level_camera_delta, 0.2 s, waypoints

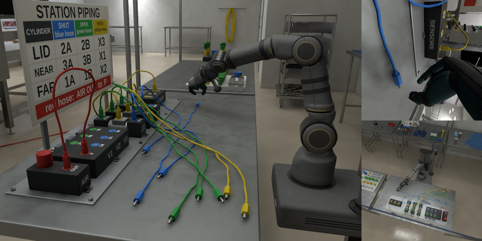R 76 306 1294, 20 71 67, -97 6 23, 11, tips 13 23 104, 13 56 105, 6 37 62. Base. Camera 357, 0 31 95, 100 0 0

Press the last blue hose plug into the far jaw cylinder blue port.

R500502500500500500501t500500500i499500500m500500499 B500500500
